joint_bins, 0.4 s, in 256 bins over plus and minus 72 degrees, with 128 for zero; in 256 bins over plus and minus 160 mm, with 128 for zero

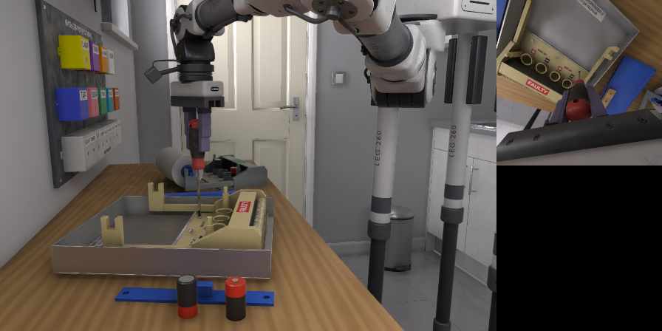R joints -36 108 83 123 71 86 -103, 584 -186 171, 0 -1 -100, 27 -96 1, 31. Torso joints 673. Base. Camera 861 564 278, -45 -87 -19, -89 46 -1

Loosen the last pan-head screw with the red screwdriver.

128 132 131 128 126 124 43 48 129 128 128 128
